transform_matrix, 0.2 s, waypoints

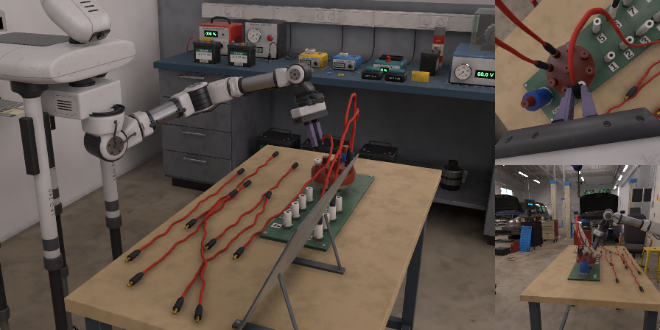R 827 303 987, 35 -14 -92, -46 -88 -4, 14. Base. Camera 1331 -1377 1566, -38 86 -35, 91 41 0
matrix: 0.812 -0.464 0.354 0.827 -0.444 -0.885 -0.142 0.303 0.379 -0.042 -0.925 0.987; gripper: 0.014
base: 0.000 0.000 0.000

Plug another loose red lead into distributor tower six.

matrix: 0.798 -0.213 0.564 0.848 -0.202 -0.976 -0.082 0.269 0.568 -0.048 -0.822 0.992; gripper: 0.001
